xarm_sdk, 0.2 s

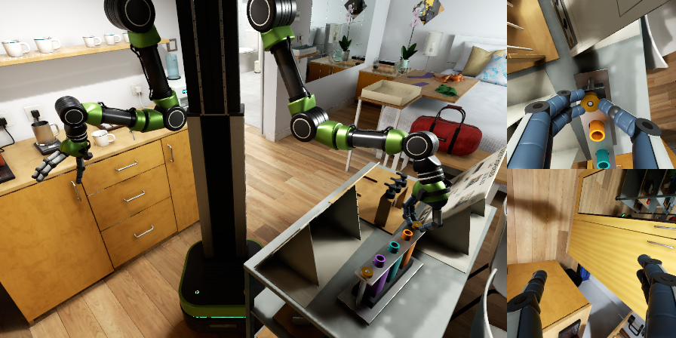R 302 -481 198, 45 -45 -77, 74 -29 61, 126, tips 0 -75 146, 12 74 147, -12 74 147. L 491 634 154, -1 0 -100, 92 40 -1, 17, tips 0 17 143, 12 -18 146, -12 -15 145. Base. Camera 1130 156 744, -85 1 -53, 1 100 0
right.set_servo_cartesian([301.8, -481.2, 198.0, 141.7, 11.6, 59.3])
right.set_gripper_position(850)
right.move_thumb(0.0, -74.9, 145.6)
right.move_index(11.5, 73.7, 146.7)
right.move_middle(-11.5, 73.7, 146.7)
left.set_servo_cartesian([491.1, 634.1, 154.4, -179.3, -0.1, 113.3])
left.set_gripper_position(111)
left.move_thumb(0.0, 17.2, 143.3)
left.move_index(11.5, -17.9, 145.7)
left.move_middle(-11.5, -15.0, 144.8)
base.move(0.0, 0.0, 0.0)

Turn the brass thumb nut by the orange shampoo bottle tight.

right.set_servo_cartesian([301.8, -481.4, 197.9, 141.7, 11.5, 59.3])
right.move_index(11.5, 73.6, 146.8)
right.move_middle(-11.5, 73.6, 146.8)
left.set_servo_cartesian([491.2, 633.3, 154.6, -179.5, 0.1, 77.3])
left.set_gripper_position(10)
left.move_thumb(0.0, 4.3, 138.9)
left.move_index(11.5, -4.4, 141.2)
left.move_middle(-11.5, -5.7, 141.8)
